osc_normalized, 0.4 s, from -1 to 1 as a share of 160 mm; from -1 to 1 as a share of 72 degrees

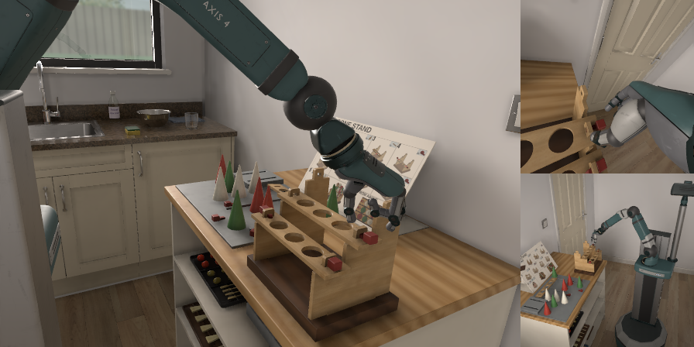R -75 -603 213, 27 -17 -95, -63 -78 -4, 32, tips 15 15 124, 15 79 126, 6 44 74. Base. Camera -541 -217 473, 89 -35 -31, -35 -94 4

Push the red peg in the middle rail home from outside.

[0.011, 0.018, -0.006, -0.272, -0.265, -0.325, 0.35, 0.000, 0.000, 0.000, 0.000, 0.000, 0.000, 0.000, 0.000, 0.000, 0.000, 0.000, 0.000]
